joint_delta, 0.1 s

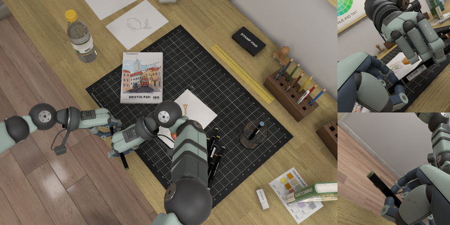R joints 107 33 17 63 -66 -72 -68, 490 -198 63, -13 32 -94, -31 89 35, 1, tips 15 29 90, 16 46 92, 5 38 53, -8 36 47. L joints 98 -3 47 55 -17 -31 -49, 554 -182 66, -18 -46 -87, -35 86 -38, 2, tips 15 -27 92, 16 -46 91, 5 -38 53, -9 -36 47. Torso joints 514. Camera 252 -327 945, 38 -1 -93, -3 -100 0

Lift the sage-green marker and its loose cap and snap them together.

R501500498502499501499499t502511495i502489493r500499501 L500500500498501500501498t503484490i503513492m500500501r500500500
